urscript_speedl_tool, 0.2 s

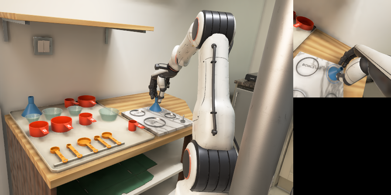R 89 361 1169, -2 100 6, -43 -6 90, 33, tips 21 39 176, 33 94 178, 9 94 178, -14 57 93, -31 56 84. Base. Camera 1328, 3 30 95, 100 -9 0

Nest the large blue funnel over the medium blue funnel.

speedl(in_tool([0.032, 0.009, -0.086, 0.01, 0.02, 0.02]), a=5)
rq_move(193)
set_thumb([0.000, 0.000, 0.000])
set_index([0.000, 0.000, 0.000])
set_middle([0.000, 0.000, 0.000])
set_ring([0.000, 0.000, 0.000])
set_little([0.000, 0.000, 0.000])
set_base([0.000, 0.000, 0.00])
